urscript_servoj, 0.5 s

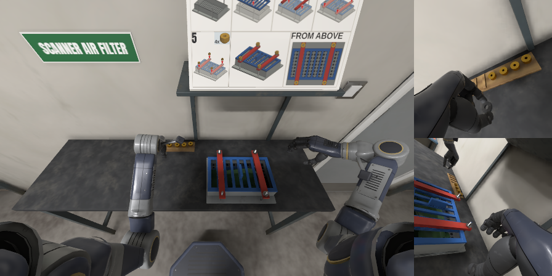R joints 63 38 -21 77 76 -106 -73, 453 -378 181, 21 31 -93, 53 76 38, 65, tips 15 7 124, 21 86 126, 4 87 125, -12 87 122, -28 89 109. L joints -10 17 7 103 -13 -85 14, 513 202 117, 0 1 -100, -97 -26 0, 8, tips 15 -30 124, 15 -62 126, 7 -44 67, -10 -41 60, -21 -40 54. Torso joints 687. Base. Head 0 49. Camera 112 -1 685, 66 0 -75, 0 -100 0
servoj([1.0911, 0.6592, -0.3584, 1.3476, 1.3298, -1.8544, -1.2695]) # right
rq_move(84) # right
set_thumb([0.015, 0.007, 0.124]) # right
set_index([0.021, 0.086, 0.126]) # right
set_middle([0.004, 0.087, 0.125]) # right
set_ring([-0.012, 0.087, 0.122]) # right
set_little([-0.028, 0.089, 0.109]) # right
servoj([-0.1810, 0.3047, 0.1301, 1.8023, -0.2240, -1.4823, 0.2489]) # left
rq_move(235) # left
set_thumb([0.015, -0.030, 0.124]) # left
set_index([0.015, -0.062, 0.126]) # left
set_middle([0.007, -0.044, 0.067]) # left
set_ring([-0.010, -0.041, 0.060]) # left
set_little([-0.021, -0.040, 0.054]) # left
set_torso([0.687])
set_base([0.000, 0.000, 0.0000])
set_head([0.0010, 0.8496])

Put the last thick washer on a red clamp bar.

set_thumb([0.015, 0.006, 0.124]) # right
set_ring([-0.013, 0.087, 0.122]) # right
servoj([-0.2562, 0.2176, 0.0638, 1.9385, -0.1479, -1.5296, 0.1796]) # left
rq_move(255) # left
set_thumb([0.016, -0.035, 0.123]) # left
set_index([0.016, -0.058, 0.125]) # left
set_base([0.000, 0.000, 0.0002])
